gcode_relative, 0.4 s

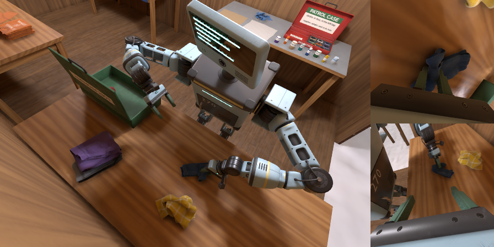R 326 -179 249, -1 77 -64, 100 -1 -3, 91. L 383 137 21, 14 -47 -87, 25 -83 49, 23. Base. Camera 785 160 941, -53 -26 -81, -57 81 11

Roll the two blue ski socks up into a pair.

T2 G91 G1 X0.3 Y-0.9 Z0.3 A-4.4 B-1.3 C0.5 S7.5
